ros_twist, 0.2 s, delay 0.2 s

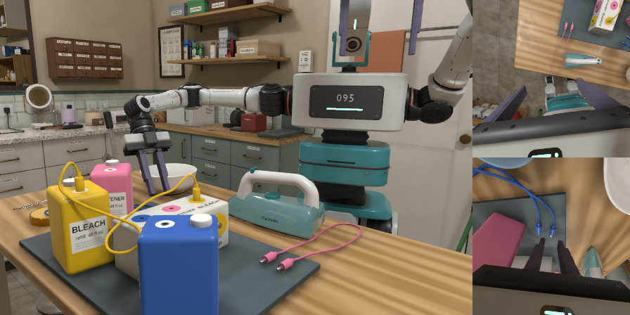R 432 -452 937, 32 46 -83, -82 57 0, 32. L 366 72 1297, 0 0 -100, 0 -100 0, 128. Base. Camera 1211 70 1224, -91 -35 -21, -36 93 1

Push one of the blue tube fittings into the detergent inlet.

right_twist: {linear: {x: -0.005, y: -0.001, z: -0.090}, angular: {x: 0.00, y: 0.00, z: 0.00}}
right_gripper: {position: 0.032}
left_twist: {linear: {x: 0.000, y: 0.000, z: 0.000}, angular: {x: 0.00, y: 0.00, z: 0.00}}
left_gripper: {position: 0.128}
cmd_vel: {linear: {x: 0.000, y: 0.000}, angular: {z: 0.00}}
